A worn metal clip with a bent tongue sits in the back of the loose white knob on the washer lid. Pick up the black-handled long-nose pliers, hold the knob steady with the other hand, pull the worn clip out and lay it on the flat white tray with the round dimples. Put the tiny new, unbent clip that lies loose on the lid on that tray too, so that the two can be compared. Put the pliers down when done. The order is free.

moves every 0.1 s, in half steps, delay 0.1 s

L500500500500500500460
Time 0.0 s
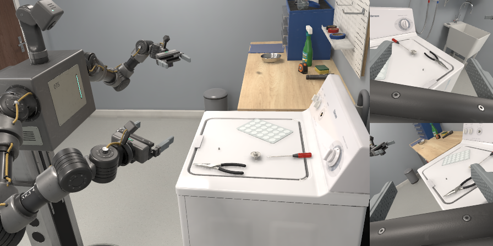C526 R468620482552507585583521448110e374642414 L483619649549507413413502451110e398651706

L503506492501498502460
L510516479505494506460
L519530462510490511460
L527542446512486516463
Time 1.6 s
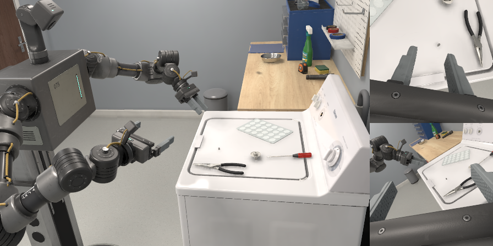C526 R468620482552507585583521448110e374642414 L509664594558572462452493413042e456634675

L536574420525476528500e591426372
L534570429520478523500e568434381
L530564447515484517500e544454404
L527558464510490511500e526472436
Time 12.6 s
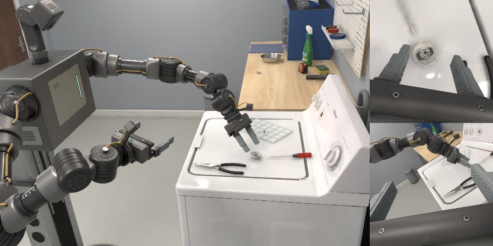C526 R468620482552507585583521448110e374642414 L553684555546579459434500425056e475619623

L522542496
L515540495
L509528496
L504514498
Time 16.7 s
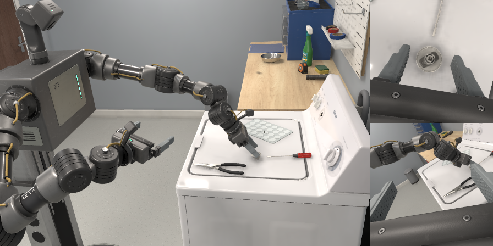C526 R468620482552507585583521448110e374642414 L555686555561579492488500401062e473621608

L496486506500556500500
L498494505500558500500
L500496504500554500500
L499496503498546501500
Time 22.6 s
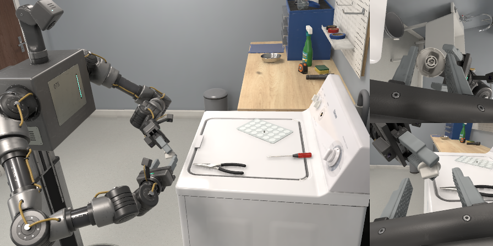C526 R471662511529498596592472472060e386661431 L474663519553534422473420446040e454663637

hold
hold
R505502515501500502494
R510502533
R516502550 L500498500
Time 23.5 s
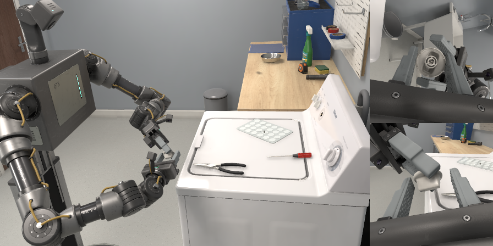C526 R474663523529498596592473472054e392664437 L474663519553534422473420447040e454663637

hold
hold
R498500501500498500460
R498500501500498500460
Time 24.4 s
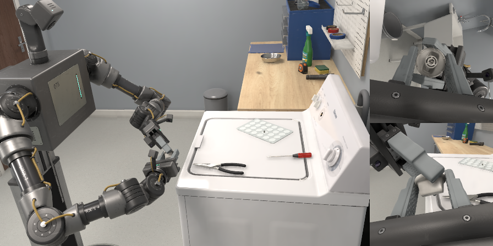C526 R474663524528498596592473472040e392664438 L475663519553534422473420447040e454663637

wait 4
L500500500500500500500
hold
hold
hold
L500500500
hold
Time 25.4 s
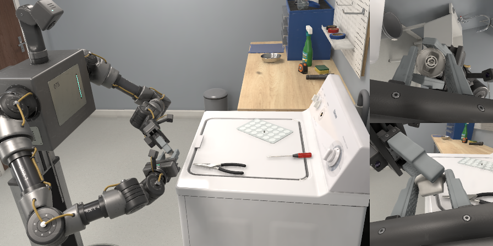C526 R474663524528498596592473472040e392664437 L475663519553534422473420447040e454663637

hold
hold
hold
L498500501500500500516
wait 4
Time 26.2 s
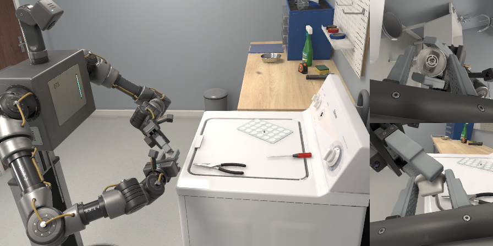C526 R474663524529498596592473472040e392664437 L475663519553534422473420447056e454663637

R498500501
L495498507
L484494521
L477488540505500502500
L483486560512502505500
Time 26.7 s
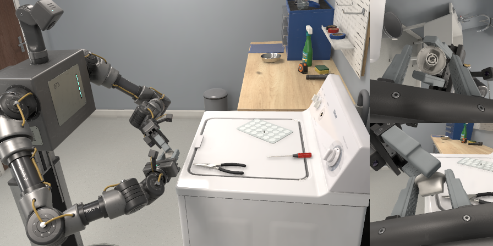C526 R474663524529498596592473472040e392664437 L473662521553534422473420447056e454662640

L509492563522502509500
L545510551531500514500
L575524539539498516500
L596534531547500519500
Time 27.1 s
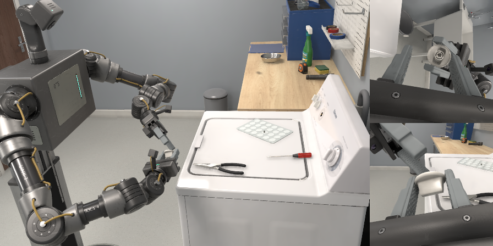C526 R474663524529498596592473472040e392664437 L476662532550548428477427436056e468637642

L608538529554500523468e543378452
L613538531558500523500e532394435
L614538533559500524500
L609536531559502524500e515414403
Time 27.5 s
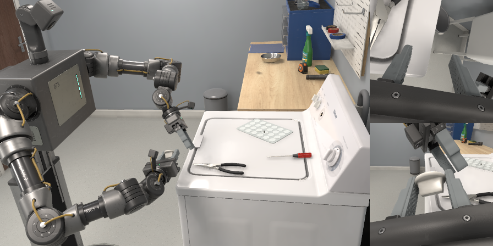C526 R474663524529498596592473472040e392664437 L497669537541576450485451414047e475617631

L604536529556500523500e507404387
L593528525550500520500e496414375
L580528523544500516500e483440366
L567528518538500513500e470466359
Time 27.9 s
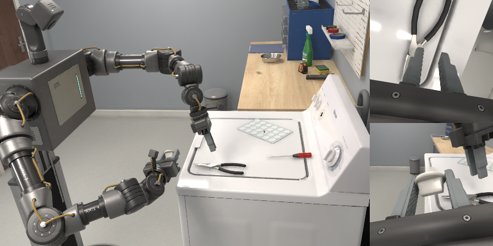C526 R474663524529498596592473472040e392664438 L517676543526594481490483402024e474602608

L553536516529502508500e463498371
L540538509520502504500e462516392
L521536503
L509528500
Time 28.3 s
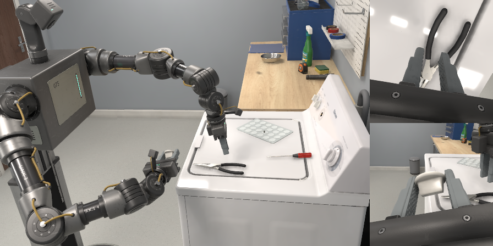C526 R474663524529498596592473472040e392665437 L526682546520598497491499400024e468603587

L503514501500500500500
hold
L500502500
hold
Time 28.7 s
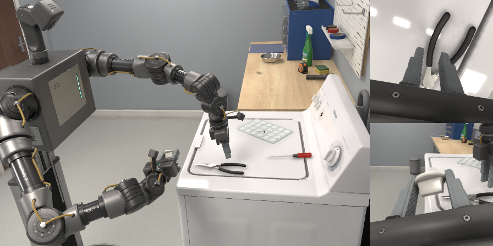C526 R474663524529498596592473472040e392665437 L527685546520598498490500400024e467604586

hold
L500510500
L503524501
L502538499
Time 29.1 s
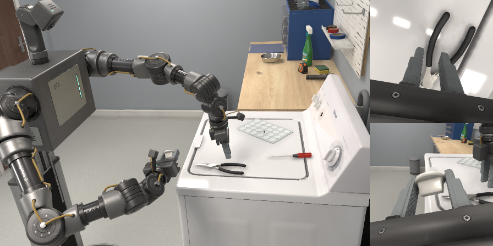C526 R474663524529498596592473472040e392665437 L527686546521598498490500400024e467606586

L504544498
L502540499500502500500
L504530498
L503518501
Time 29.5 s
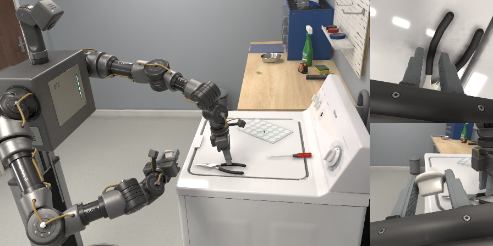C526 R474663524529498596592473472040e392665437 L527694546520598498490500401024e465611582

hold
hold
L500498500500500500476
hold
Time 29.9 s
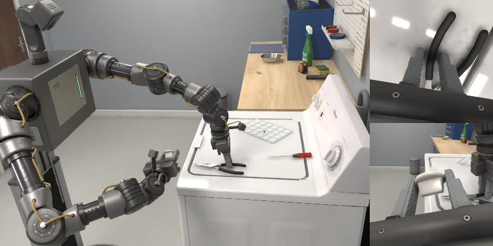C526 R474663524529498596592473472040e392665437 L528695546520598497490500401024e465613581

hold
hold
L501500502
hold
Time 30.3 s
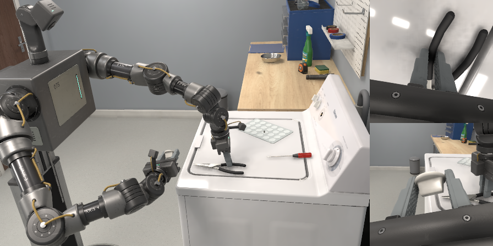C526 R474663524529498596592473472040e392665437 L528695546520598497490500401011e464612581

hold
R498502487495500503500 L500488500
R496504473488500508500 L498472501500498500500
R490512453480500514500 L492454497500490500500
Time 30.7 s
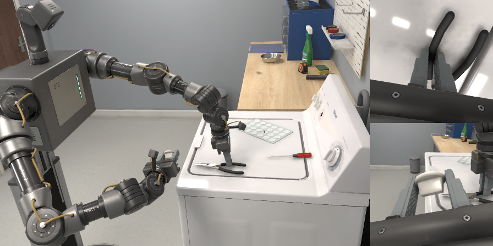C526 R474663522529502596593474472040e392663436 L528693546521598498490500401011e465611582

R486522440472500520500 L482446495500482500500
R486544427466500526500 L471456492500470500500
R488566421463500529500 L462474490500458500500
R493586423463500529500 L455492486500450500500e498484492
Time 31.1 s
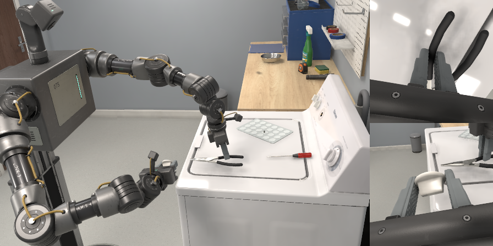C526 R472671509527525593596484477040e391653427 L523685544521598502509500400011e467605585

R497592430464500527500 L453498486500446500500e495484485
R498590443467500523500 L449498487500444500500e493482481
R497580454474500520500e524484504 L449498487498442501500e488484477
R499566467478500515500 L449498487498442501500e484484477
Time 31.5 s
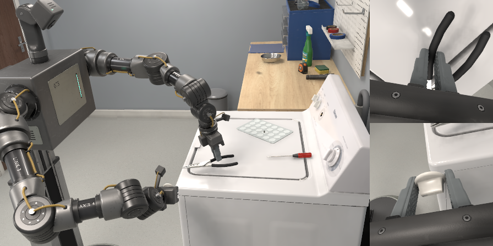C526 R471688497521548585598495479040e395647426 L514685542519598509544499410011e465602582

R500554473484500512500 L449500487499444503500e484490472
R501536479488500508500 L454496487501444502500e484488468
R497528486492500506500 L454498487500444500500e479490470
R499512494495500503500 L454496487500442500500e481486471
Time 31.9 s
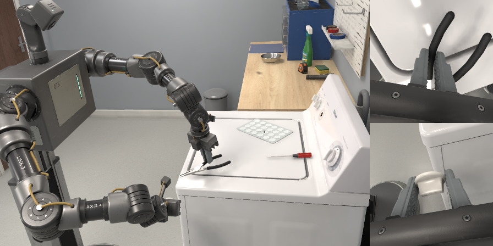C526 R471697492518556581598500479040e398647427 L505685539514598515574500433011e462600576

L454496487500444500500e485486474
L454498489500444500500e483488475
L456498488500444500500e488492479
R500498500 L458500487498448501500e488492486
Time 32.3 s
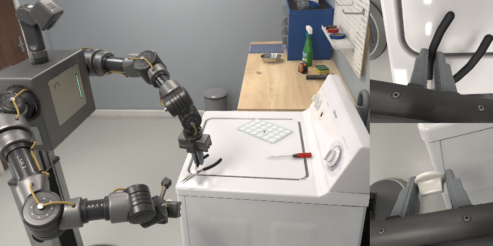C526 R471697492517557580598500479040e399646427 L496685537508598519594499466011e459598571

L461502488500454500500e491494487
L466508490500460500500e492498488
L471516492500466500500e495506489
L481528494498478501500e497514495
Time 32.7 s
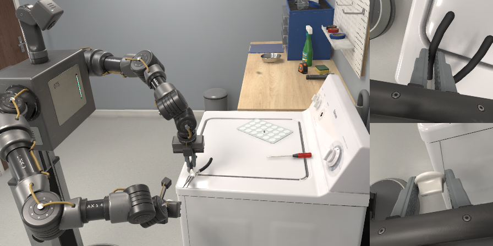C526 R471697492517557580598500479040e399646427 L489687534502598521600500493011e457598569

L492536497499488498500e498522496
L497536499e496520496
L499524498e500518496
L500510500e500508500
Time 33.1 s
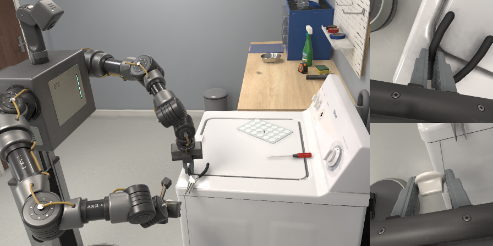C526 R471697492517557580598500479040e399646427 L488693534501598521600499499011e456601568

L498502501498500501500e500504500
Re500498500 Le501496502
hold
hold
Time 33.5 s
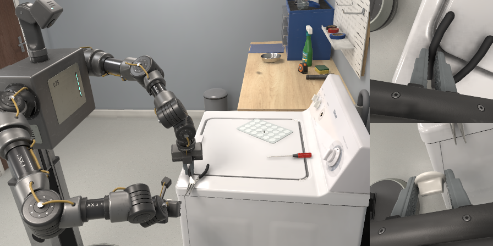C526 R471698492517557580598500479040e399646427 L488694534501598520600500499011e456602568

hold
hold
L497502499500496500500
L497506499500494500500
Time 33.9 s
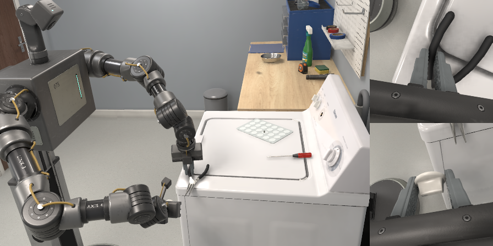C526 R471697492517557580598500479040e399646427 L488694534500598520600500500011e456602568

L496506500500494500500
L496506500500494500510
hold
hold
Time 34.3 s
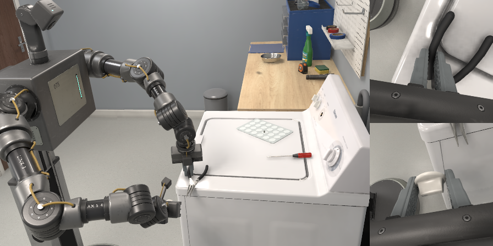C526 R471697492517557580598500479040e399646427 L487695534499598521600500504013e456603567

hold
hold
hold
L500486500
L501472502499502498540
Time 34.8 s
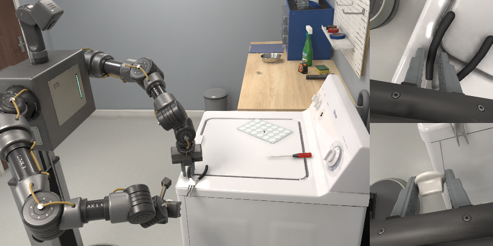C526 R471697492517557580598500479040e399646427 L487694534499598520600500504021e456603568

L504462503501514497540
L504462504502530499540
L507474505504548498540
L511488508505560497540
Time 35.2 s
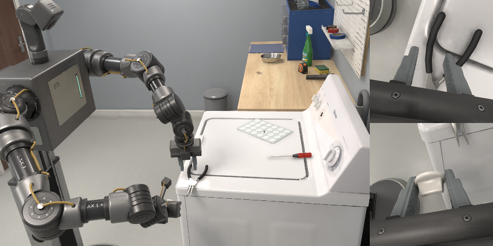C526 R471697492517557580598500479040e399646427 L488688534504598521599499486052e457596570

L511498508504568496540
L512498507504570496530
L510500506503570496500e514480524
L512500505503570496500e519490529
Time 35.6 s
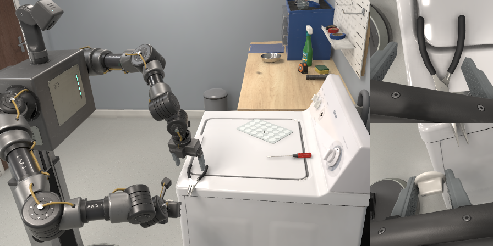C526 R471697492517557580598500479040e399646427 L490687536517597519582497443096e459591573

L512500505503570496500e520492532
L512500505504570496500e520492537
L509500505504568496500e520494535
L511498504504570496500e518488536
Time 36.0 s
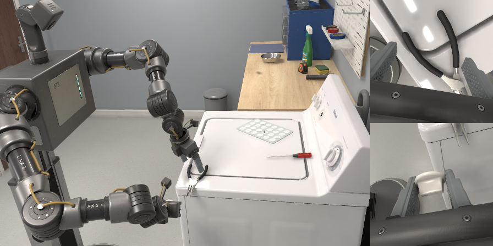C526 R471697492517557580598500479040e399646427 L492687537526596512547498412096e463589580

L511498504504570496500
L509500505503570496500e520488544
L507498501501568497500e524496553
L507500501498568496500
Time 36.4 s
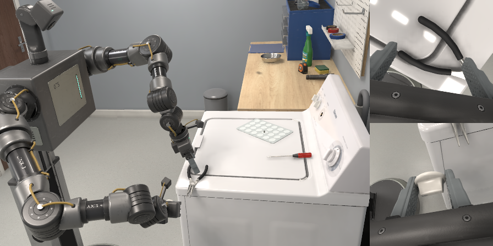C526 R471697492517557580598500479040e399646427 L494687537532595500502499400096e467587588

L507500501496570496500
L504498500496570496500
L503498501496570496500e521502565
L502500499496570497500
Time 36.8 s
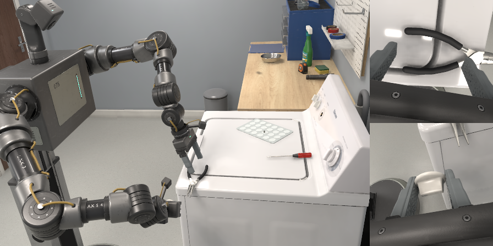C526 R471697492517557580598500479040e399646427 L495687537530594483457497410096e470586599

L503500501495570498500
L503500501494570496500e516512564
L501498502494570496500e515520562
L501500502496570496500
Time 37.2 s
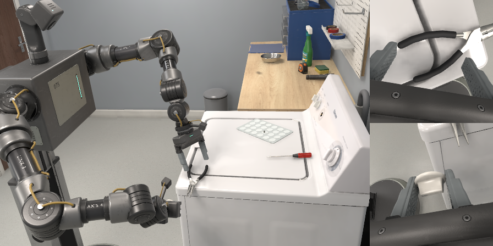C526 R471697492517557580598500479040e399646427 L495687537520592467420496440096e474588611

L502498504496570496500
L500500504496570496500
L499498503496570496500
L500500504496568496500e504514512
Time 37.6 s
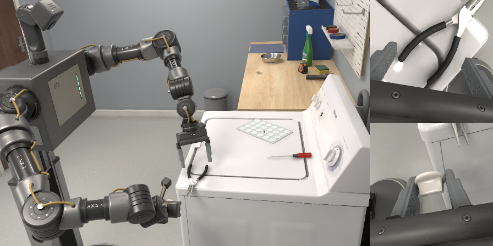C526 R471697492517557580598500479040e399646427 L496687538506591459402498482096e474589616

L498504505496564497500
L498514505496558497500e504526503
L499524503497538499500e504536498
L498534501497518499496
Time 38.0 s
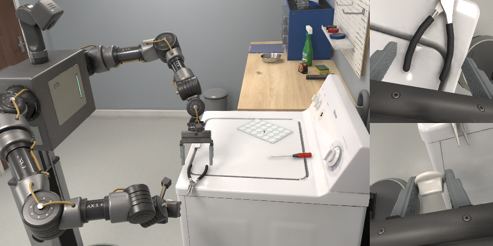C526 R471697492517557580598500479040e399646427 L496689538491590457402500519096e475594617

L498532501
L498524501500502500475
L500512500
hold
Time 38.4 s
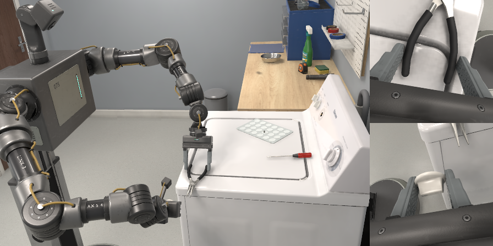C526 R471697492517557580598500479040e399646427 L495694539490590457402499522069e475598616

hold
L500500500500498500496
hold
hold
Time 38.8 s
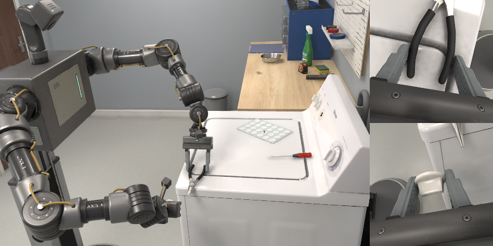C526 R471697492517557580598500479040e399646427 L495694538490590457402499521065e475598616

hold
R513500496502502499500 L500500500500500500504
R529500490506502499500
R544500485508502498500
R550498484508502498500
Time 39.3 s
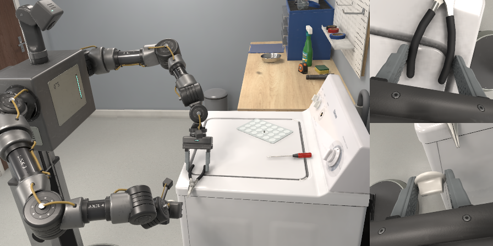C526 R475697491518555582598500478040e402645429 L495694538490590457402499521069e475598616

R547500486508502498500
R538498490
R522500500504502498500
R511500513 L498498501
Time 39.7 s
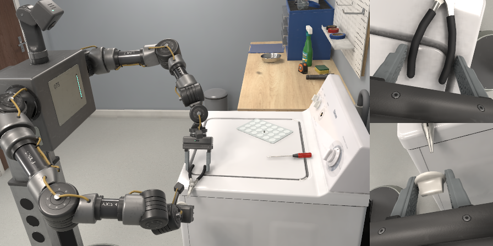C526 R483697488519551584597500477040e409643433 L496695538490590457402499521069e475598616

R505500520
R504498522
R504498522
R503500521
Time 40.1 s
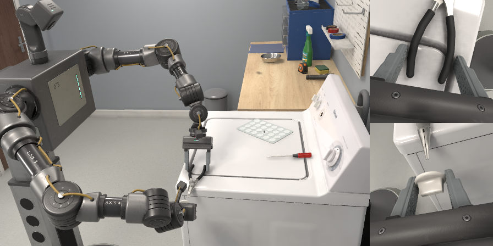C526 R484697492520551584597500477040e410645434 L495694538490590457402499521069e475598616

R504500518
R503500514
hold
hold
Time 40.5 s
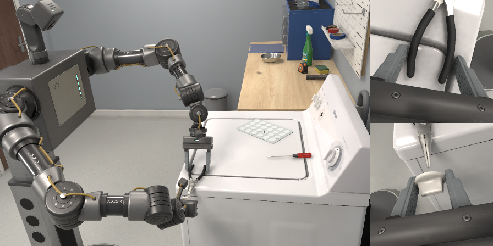C526 R485697495520551584597500477040e410645435 L495694538490590457402499521069e475598616

hold
R500500504
R501500506
R503500510
R502500508
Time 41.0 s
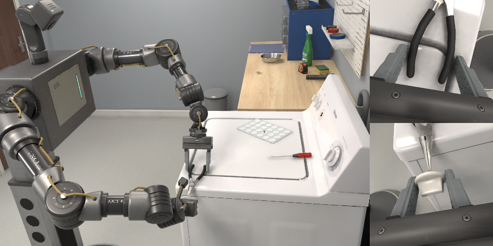C526 R485697496520551584597500477040e410646436 L495694538490590457402499521069e475598616

R502500508
R501500506
R501500506
R501500506
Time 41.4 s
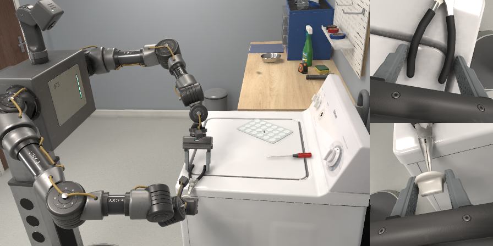C526 R485697497520551584597500477040e411646436 L495694538490590457402499521069e475598616

R502500508
hold
hold
hold
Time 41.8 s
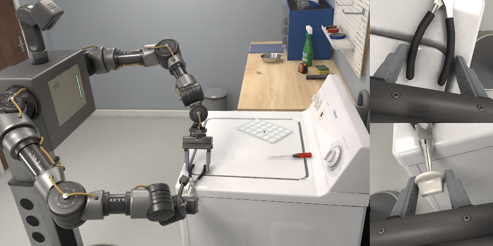C526 R486697499520551584597500477040e411646437 L495694538490590457402499521069e475598616

R499498498
R497498495
R497500490
R496500488
R497500490
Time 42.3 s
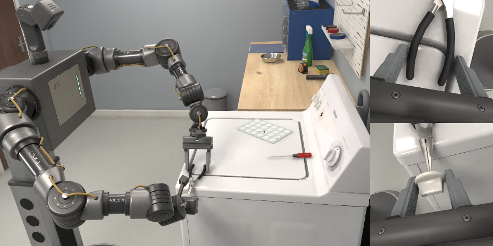C526 R485697497520550584597500477040e411646436 L495694539490590457402499521069e475598616

R499500494
hold
hold
hold
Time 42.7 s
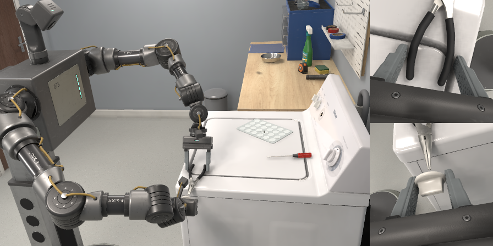C526 R485697496520551584597500477040e410646436 L495694539490590457402499521069e475598616

R499498503
R500498504
R502498508
R502500508
R502500508
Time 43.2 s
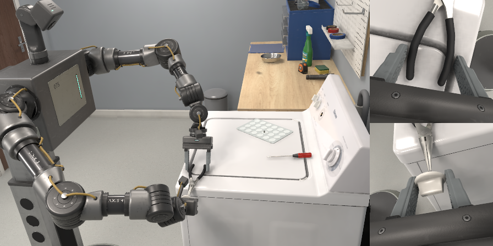C526 R485697498520551584597500477040e411646436 L495694538490590457402499521069e475598616

R502500508
R502500508
R501500506
R501500506
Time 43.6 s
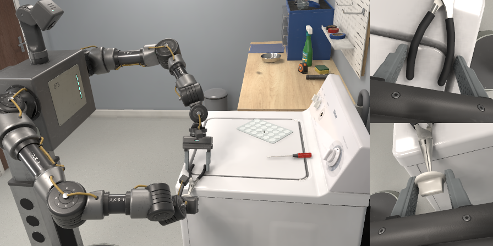C526 R486697499520551584597500477040e411646437 L495694538490590457402499521069e475598616

R501498506
hold
hold
hold
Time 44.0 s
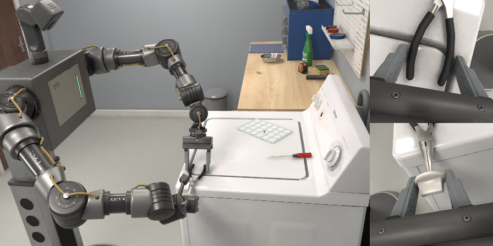C526 R486697500520551584597500477040e411646437 L495694538490590457402499521069e475598616

R501500502
hold
R500500504
hold
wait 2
